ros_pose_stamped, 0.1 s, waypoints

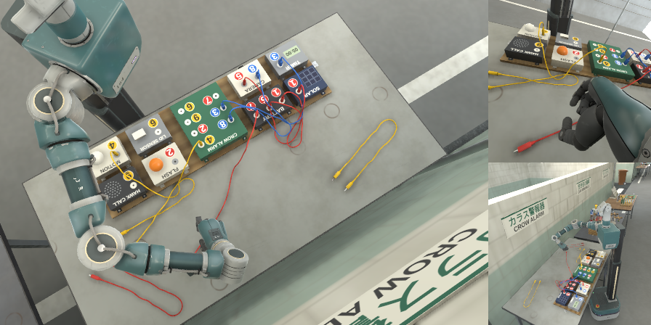R 453 -305 110, -29 -23 -93, -63 78 0, 11, tips 18 28 106, 17 66 108, 7 43 74, -10 40 66, -22 39 59. Base. Camera 588 -272 1187, -10 22 -97, 91 41 0
pose: {position: {x: 0.4526, y: -0.3051, z: 0.1096}, orientation: {x: 0.329, y: -0.926, z: 0.061, w: 0.178}}
gripper: {position: 0.0110}
thumb: {thumb_x: 0.0175, thumb_y: 0.0285, thumb_z: 0.1065}
index: {index_x: 0.0175, index_y: 0.0658, index_z: 0.1076}
middle: {middle_x: 0.0067, middle_y: 0.0431, middle_z: 0.0741}
ring: {ring_x: -0.0098, ring_y: 0.0401, ring_z: 0.0659}
little: {little_x: -0.0215, little_y: 0.0394, little_z: 0.0591}
base: {forward: 0.0000, left: 0.0000, turn_left: 0.000}

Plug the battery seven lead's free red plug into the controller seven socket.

pose: {position: {x: 0.4505, y: -0.3668, z: 0.0621}, orientation: {x: 0.513, y: -0.822, z: 0.133, w: 0.207}}
gripper: {position: 0.0115}
thumb: {thumb_x: 0.0179, thumb_y: 0.0278, thumb_z: 0.1061}
index: {index_x: 0.0174, index_y: 0.0659, index_z: 0.1076}
middle: {middle_x: 0.0066, middle_y: 0.0433, middle_z: 0.0739}
ring: {ring_x: -0.0098, ring_y: 0.0402, ring_z: 0.0656}
little: {little_x: -0.0214, little_y: 0.0394, little_z: 0.0595}
base: {forward: -0.0001, left: 0.0001, turn_left: 0.000}
